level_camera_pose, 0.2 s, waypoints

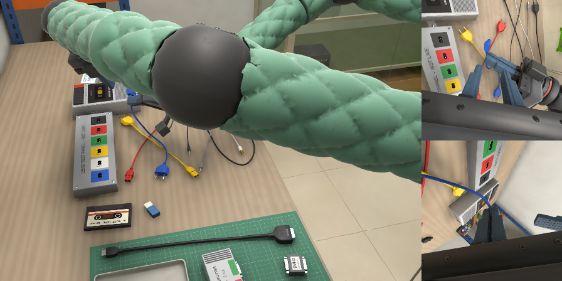R -202 604 922, -79 40 47, -61 -61 -51, 3. L -227 532 896, 33 88 35, 94 -28 -19, 32. Camera 727, -1 62 78, 100 1 0
R449651480421540547439439449003 L443633474533588535594472481032

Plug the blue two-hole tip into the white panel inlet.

R449650477416525547450433445000 L442635479532587538595469492032
